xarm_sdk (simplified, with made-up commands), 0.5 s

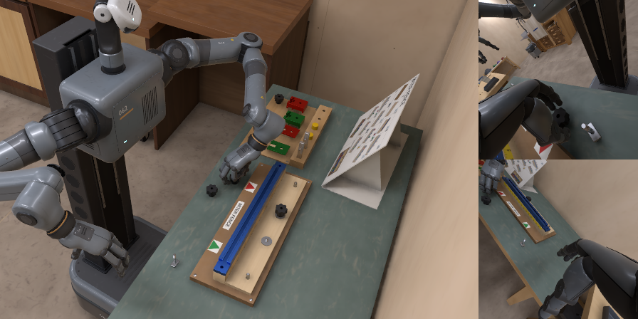R 339 -420 182, 0 0 -100, 91 42 0, 96, tips 17 -13 122, 29 106 123, 6 107 125, -18 107 121. L 396 129 13, -1 0 -100, 49 87 0, 47, tips 17 -15 123, 26 -79 125, 6 -79 124, -13 -40 67. Camera 907 -858 1179, -32 64 -70, 86 50 6
right.set_servo_cartesian([338.7, -420.4, 181.9, -179.8, 0.2, 115.0])
right.set_gripper_position(850)
right.move_thumb(16.9, -12.8, 121.9)
right.move_index(29.1, 106.0, 123.5)
right.move_middle(5.6, 107.1, 124.6)
right.move_ring(-18.0, 106.9, 121.1)
left.set_servo_cartesian([395.8, 129.2, 12.6, -179.9, -0.3, 150.5])
left.set_gripper_position(419)
left.move_thumb(16.8, -15.1, 123.2)
left.move_index(26.4, -78.7, 124.9)
left.move_middle(5.6, -79.2, 124.4)
left.move_ring(-13.1, -40.4, 66.8)

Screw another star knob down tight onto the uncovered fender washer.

right.set_servo_cartesian([338.3, -420.6, 182.0, -179.8, 0.2, 115.1])
right.move_thumb(16.8, -12.7, 121.9)
right.move_index(29.1, 105.9, 123.5)
right.move_middle(5.6, 107.0, 124.6)
right.move_ring(-18.0, 106.8, 121.1)
left.set_servo_cartesian([396.1, 129.1, 11.8, -180.0, 0.2, 150.5])
left.set_gripper_position(334)
left.move_thumb(16.8, -20.3, 123.2)
left.move_index(26.4, -73.5, 124.9)
left.move_middle(5.6, -74.2, 124.4)
left.move_ring(-13.3, -40.4, 66.2)
